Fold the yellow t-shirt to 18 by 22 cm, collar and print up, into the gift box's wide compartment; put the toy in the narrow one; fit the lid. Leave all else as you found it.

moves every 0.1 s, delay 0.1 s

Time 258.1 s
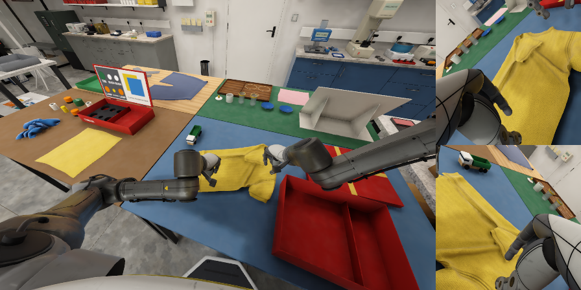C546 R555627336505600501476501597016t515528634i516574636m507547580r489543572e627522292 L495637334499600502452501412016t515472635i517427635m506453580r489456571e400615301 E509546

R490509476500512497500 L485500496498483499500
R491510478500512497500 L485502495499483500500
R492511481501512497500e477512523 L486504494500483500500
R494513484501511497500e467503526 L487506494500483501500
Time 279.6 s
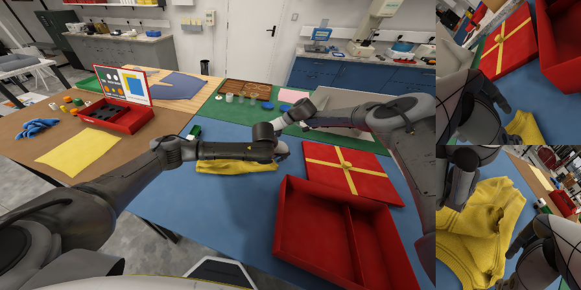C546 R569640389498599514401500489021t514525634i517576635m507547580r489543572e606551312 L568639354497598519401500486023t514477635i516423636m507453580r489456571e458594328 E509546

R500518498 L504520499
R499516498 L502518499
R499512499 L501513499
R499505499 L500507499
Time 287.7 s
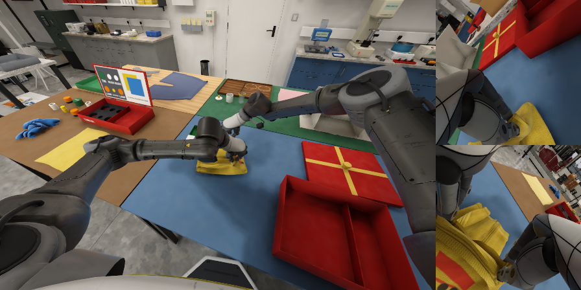C546 R514629382499599515401501488000t517539635i518555636m507548568r489547560e586539320 L519630349498598520401501489000t517461635i518444636m507452568r489454560e409591323 E509546

R473504495t504533485e480507505 L473504496t504469486
R473504495t504533485 L474505496t504469486
R474505496t504533485 L474505496t504469486
R476506496t504533485 L475506496t504469486
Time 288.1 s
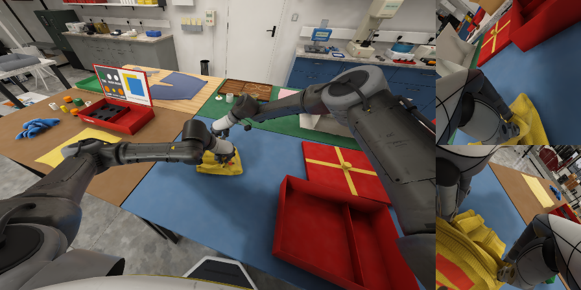C546 R502631381499599515401501488000t517539635i518555636m507548568r489547560e578540322 L507632347498598520401501488000t517461635i518444636m507452568r489454560e398590318 E509546

R477508496t504533485 L478508497t504469486
R479509496t504533485 L480510497t504469486
R482510497t504533485 L483510497t504469486
R485509497t504533485 L485510497t504469486
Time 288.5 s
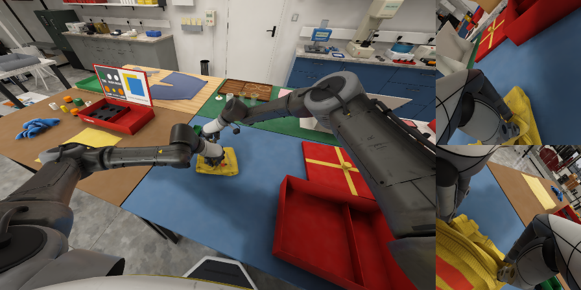C546 R492635380499599515401501488000t517539635i518555636m507548568r489547560e570544323 L497635346498598520401501489000t517461635i518444636m507452568r489454560e389588312 E509546

R487508497t504533485 L488508497t504469486
R490507497t504533485 L490507497t504469486
R493505497t504533485 L493506498t504469486
R496503498t504533485 L495504499t504469486
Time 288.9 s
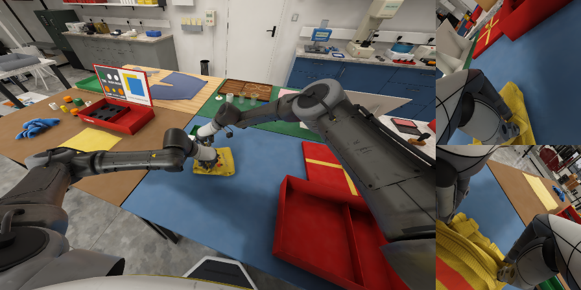C546 R485639379499599515401501488000t517539635i518555636m507548568r489547560e565548323 L491639345498598519401500489000t517461635i518444636m507452568r489454560e384588307 E509546

Rt504533485 Lt504469486
Rt504533485 Lt504469486
Rt504533485 Lt504469486
Rt504533485 Lt504469486
Rt504533485 Lt504469486
Rt504533485 Lt504469486
R502499499t504533485 L502499498t504469486
Rt504533485 L503499498t504469486
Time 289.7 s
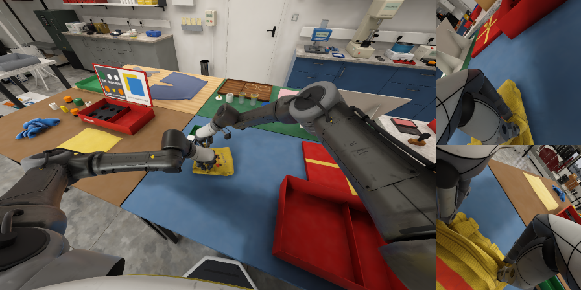C546 R484640379499599515401501489000t517539635i518555636m507548568r489547560e564549323 L490641345498598519401500488000t517461635i518444636m507452568r489454560e383589306 E509546

Rt504533485 Lt504469486
Rt504533485 Lt504469486
Rt504533485 Lt504469486
Rt504533485 Lt504469486
R501493498t504533485 L500494499t504469486
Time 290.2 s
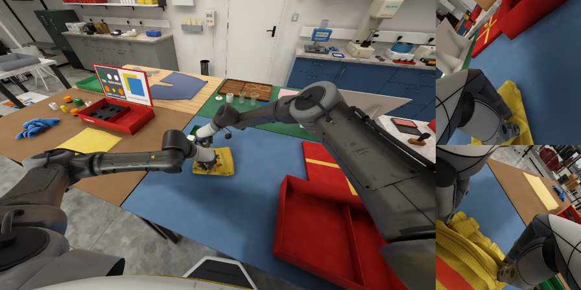C546 R485640379499599515401501489000t517539635i518555636m507548568r489547560e564549323 L490641345498598519401500489000t517461635i518444636m507452568r489454560e383589306 E509546

R501487498t504533485 L500487499t504469486
R501481499t504533485 L501480498t504469486e499486507
R501477499500500501500t504533485 L501477498t504469486e499483508
R500477499t504533485 L500477499501500501500t504469486
